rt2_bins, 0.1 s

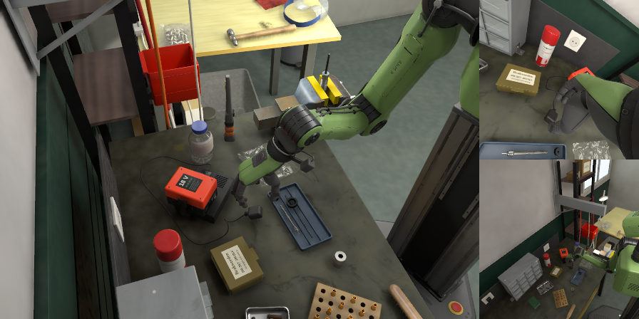R 481 -241 872, -3 12 -99, 86 -50 -9, 52, tips 15 13 124, 23 80 125, 6 80 125, -10 40 66. Camera 852 206 1678, -38 -54 -75, -81 58 0

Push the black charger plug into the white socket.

0 129 126 125 131 138 121 117 128 128 128 128 128 128 128 128 128 128 128 128
